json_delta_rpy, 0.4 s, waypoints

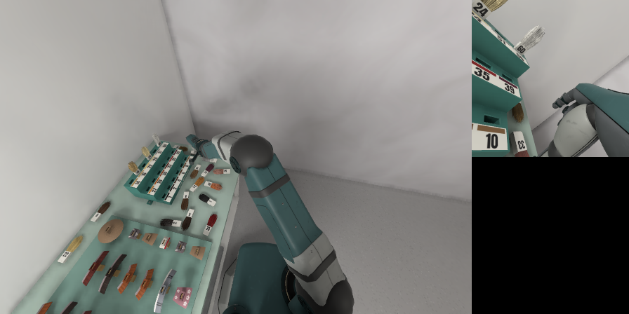R 556 563 77, 35 28 -89, 53 72 44, 72, tips 15 -12 123, 15 106 124, 7 44 74. Base. Head 13 50. Camera 15 191 715, 63 15 -77, 23 -97 0

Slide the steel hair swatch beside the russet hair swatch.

{"arm": {"position": {"x": -9.3, "y": -36.3, "z": -15.8}, "rotation": {"roll": -20.3, "pitch": -12.1, "yaw": 15.1}, "thumb": {"thumb_x": 0.1, "thumb_y": -0.1, "thumb_z": 0.0}, "index": {"index_x": 0.1, "index_y": 0.2, "index_z": -0.1}, "middle": {"middle_x": 0.0, "middle_y": 0.0, "middle_z": 0.1}}}
